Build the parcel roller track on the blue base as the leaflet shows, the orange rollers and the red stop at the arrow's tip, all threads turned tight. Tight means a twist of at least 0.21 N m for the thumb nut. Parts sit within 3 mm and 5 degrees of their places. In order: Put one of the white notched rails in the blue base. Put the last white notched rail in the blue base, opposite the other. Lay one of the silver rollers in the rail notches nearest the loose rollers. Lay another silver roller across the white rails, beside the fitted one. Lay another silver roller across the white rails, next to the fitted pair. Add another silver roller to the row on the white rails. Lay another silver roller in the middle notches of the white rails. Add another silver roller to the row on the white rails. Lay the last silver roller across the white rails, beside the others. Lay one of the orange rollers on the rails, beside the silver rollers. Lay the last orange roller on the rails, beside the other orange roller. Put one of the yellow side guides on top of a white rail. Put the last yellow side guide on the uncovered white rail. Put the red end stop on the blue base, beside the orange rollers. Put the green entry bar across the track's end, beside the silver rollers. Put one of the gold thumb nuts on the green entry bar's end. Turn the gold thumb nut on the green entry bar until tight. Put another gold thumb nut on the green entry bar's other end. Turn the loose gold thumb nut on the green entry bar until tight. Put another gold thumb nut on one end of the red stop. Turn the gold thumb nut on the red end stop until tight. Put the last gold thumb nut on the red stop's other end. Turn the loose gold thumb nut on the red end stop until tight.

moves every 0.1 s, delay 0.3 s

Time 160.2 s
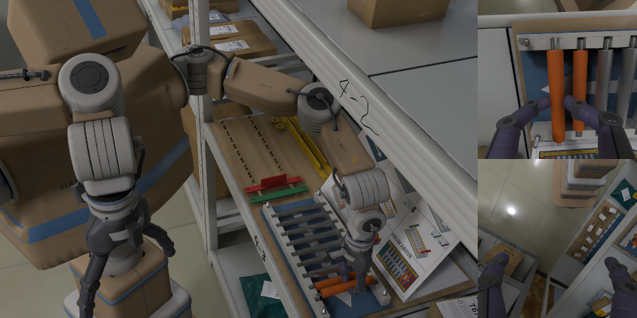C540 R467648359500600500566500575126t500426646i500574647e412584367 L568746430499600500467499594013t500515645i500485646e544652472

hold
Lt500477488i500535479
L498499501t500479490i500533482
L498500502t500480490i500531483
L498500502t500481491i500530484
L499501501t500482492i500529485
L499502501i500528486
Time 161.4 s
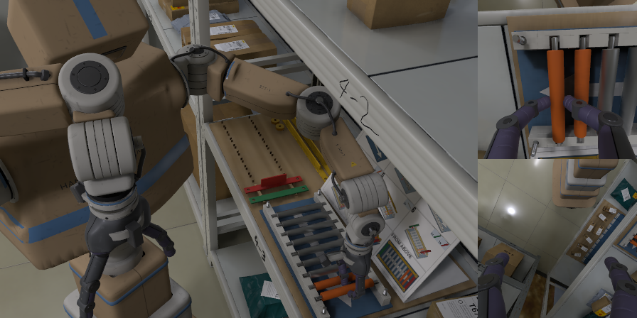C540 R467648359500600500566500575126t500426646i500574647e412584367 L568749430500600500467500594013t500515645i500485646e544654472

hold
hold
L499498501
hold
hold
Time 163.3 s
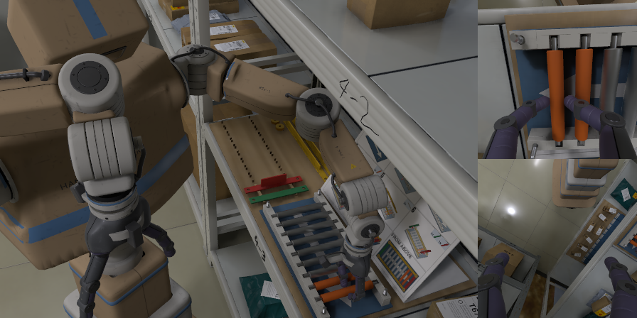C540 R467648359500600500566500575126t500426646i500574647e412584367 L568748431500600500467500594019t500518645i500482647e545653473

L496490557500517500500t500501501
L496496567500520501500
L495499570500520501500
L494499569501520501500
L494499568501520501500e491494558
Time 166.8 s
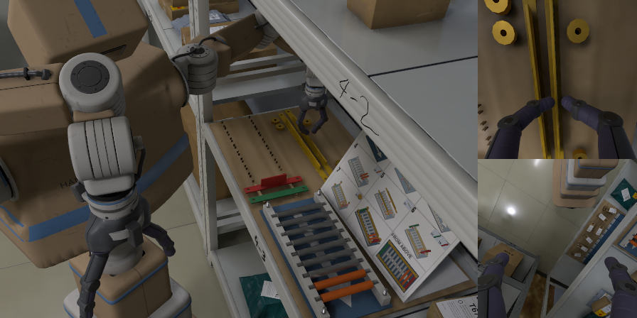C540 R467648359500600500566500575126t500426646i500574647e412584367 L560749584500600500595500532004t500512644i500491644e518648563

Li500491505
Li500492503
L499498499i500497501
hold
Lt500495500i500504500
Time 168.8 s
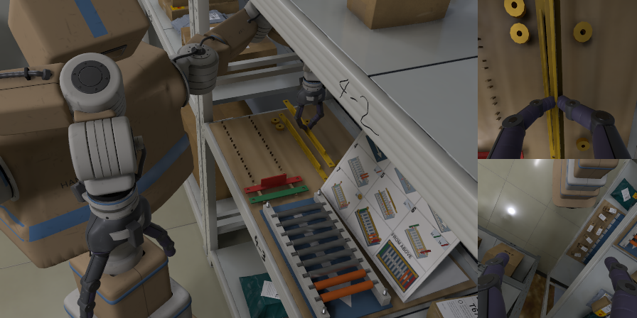C540 R467648359500600500566500575126t500426646i500574647e412584367 L554740579499600500595501531000t500506645i500492646e509643568

L481496441498499504500e503497499
L489497438e515498494
L495499437498499503500e527497489
L501500437e534504485
L506501438
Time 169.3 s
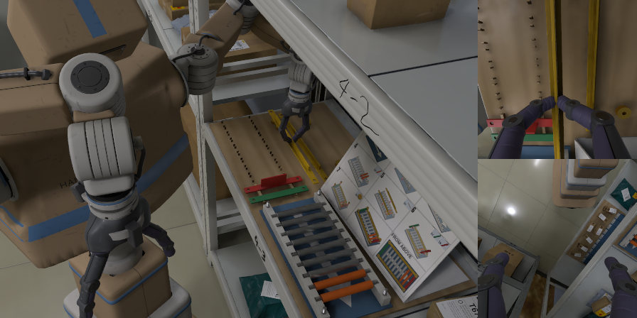C540 R467648359500600500566500575126t500426646i500574647e412584367 L542737552494600499595506532000t500506645i500492646e504641570

L512501437499499501500
L515500440499499501500
L519500440
L521500442
L525500443
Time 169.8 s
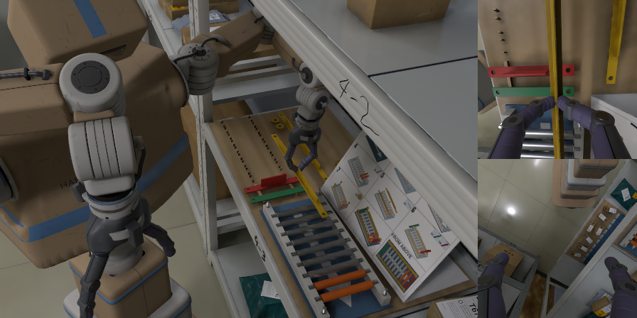C540 R467648359500600500566500575126t500426646i500574647e412584367 L548738519491600497594509533000t500506645i500492646e524645559

L528499445499500500500e535506450
L529499447
L528499452
L524500458e519497451
L521499464e514491455
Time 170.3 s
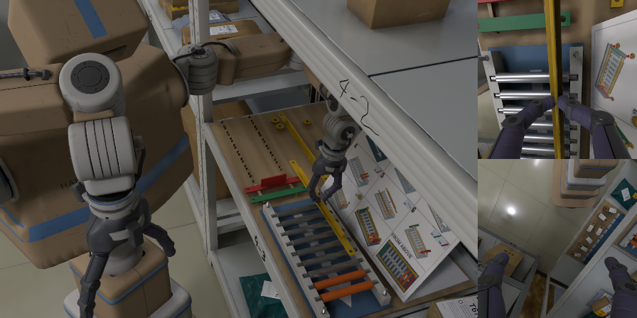C540 R467648359500600500566500575126t500426646i500574647e412584367 L562739490490599496594510533000t500506645i500492646e543650534

L518497471
L513498478
L508498485
L504498492
L501498496
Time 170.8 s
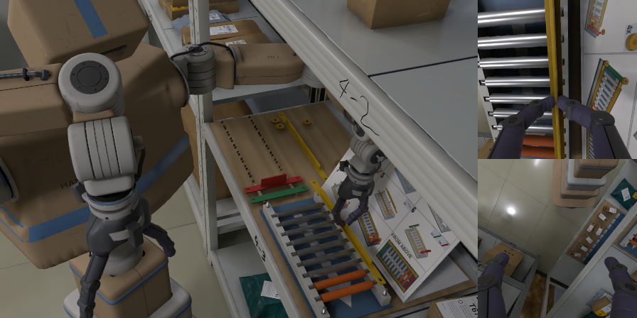C540 R467648359500600500566500575126t500426646i500574647e412584366 L573739472490599496594510533000t500506645i500492646e550648514

hold
L499498500
hold
L498498501500500499500
L498499501501500497500
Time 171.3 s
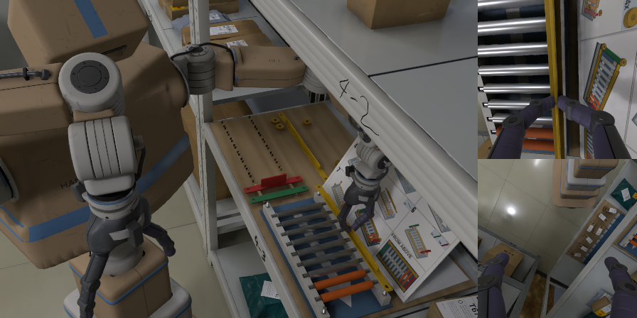C540 R467648359500600500566500575126t500426646i500574647e412584366 L575739470491600496594510533000t500506645i500492646e551648510

L498499501502500494500
L498499501502500495500
L498499500
L498501500
L498503500
L498504500
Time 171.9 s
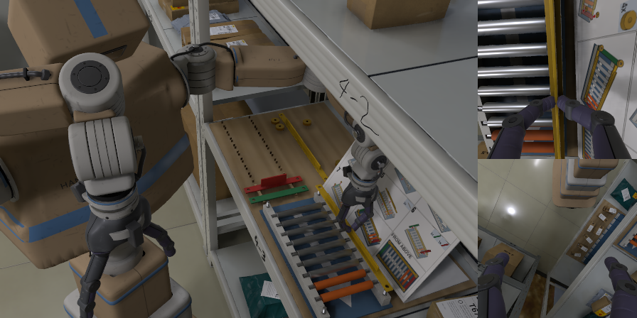C540 R467648359500600500566500575126t500426646i500574647e412584366 L575740470497600498594504533000t500506645i500492646e550648512

L498503500
L498504500
L498504500
L499504500
L499503500
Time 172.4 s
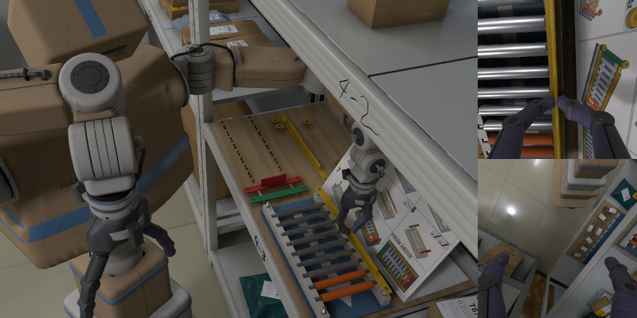C540 R467648359500600500566500575126t500426646i500574647e412584366 L575742470497600498594504533000t500506645i500492646e550650511

L498503500
L498503500
L498498500
hold
hold
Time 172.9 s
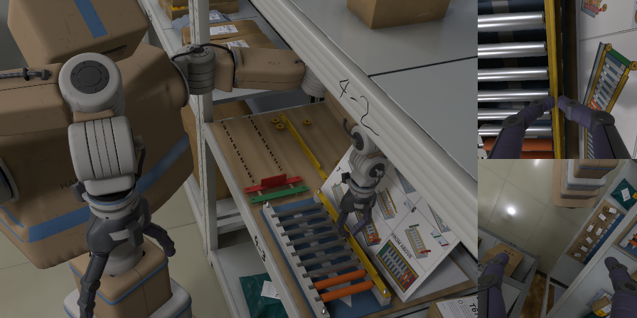C540 R467648359500600500566500575126t500426646i500574647e412584366 L575745470497600498594504533000t500506645i500492646e550651511

hold
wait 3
L499497501
hold
L498498501
L498500501
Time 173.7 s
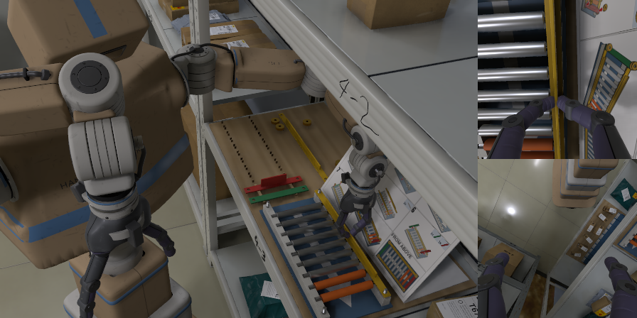C540 R467648359500600500566500575126t500426646i500574647e412584366 L575745470497600498594504533000t500506645i500492646e550651511

L498501501
L498501501
hold
hold
L498500500
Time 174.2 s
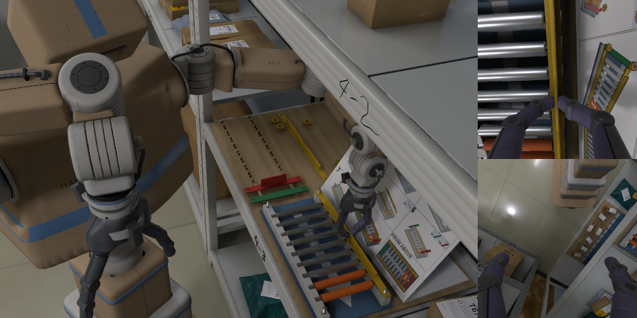C540 R467648359500600500566500575126t500426646i500574647e412584366 L575745470497600498594504533000t500506645i500492646e550651511

L498498500
L498499500
L498501500
L498501500
L498502500
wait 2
L499500501
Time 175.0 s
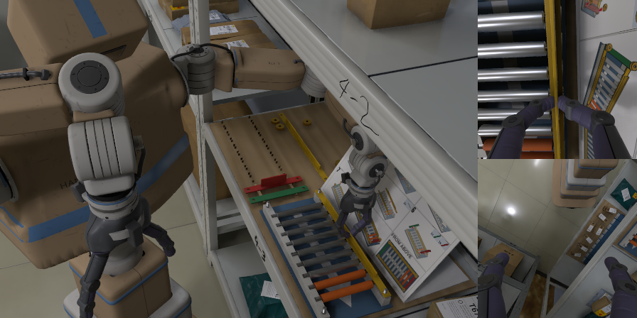C540 R467648359500600500566500575126t500426646i500574647e412584367 L575745470497600498594504533000t500506645i500492646e550651511

L499499501
hold
L499500501
L499501501
L499502501
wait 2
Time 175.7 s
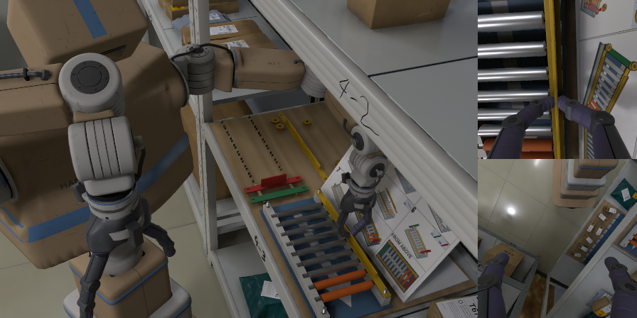C540 R467648359500600500566500575126t500426646i500574647e412584367 L575745470497600498594504533000t500506645i500492646e550651511

L498500501
L498498501
L498499501
L498500501
L498501501
L498502501
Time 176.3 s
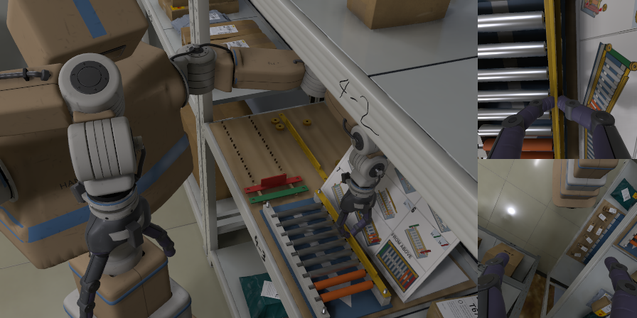C540 R467648359500600500566500575126t500426646i500574647e412584367 L575745470497600498594504533000t500506645i500492646e550651511

hold
hold
L498500500
L498498500
L498499500
L498501500
